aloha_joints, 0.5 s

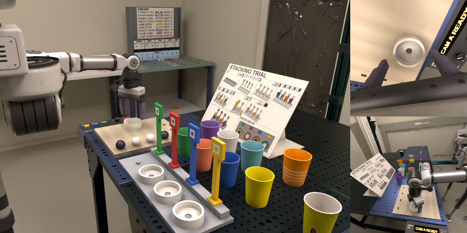R joints -90 96 95 85 84 86 155, 632 427 75, 0 1 -100, -50 86 1, 92. Torso joints 607. Base. Camera 214 -676 492, 47 81 -35, 87 -49 1
[-1.564, 1.678, 1.659, 1.483, 1.462, 1.493, 2.704, 0.84, 0.607, 0.000, 0.000, 0.000]

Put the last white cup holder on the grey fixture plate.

[-1.558, 1.639, 1.694, 1.476, 1.497, 1.454, 2.704, 0.84, 0.607, 0.000, 0.000, 0.000]
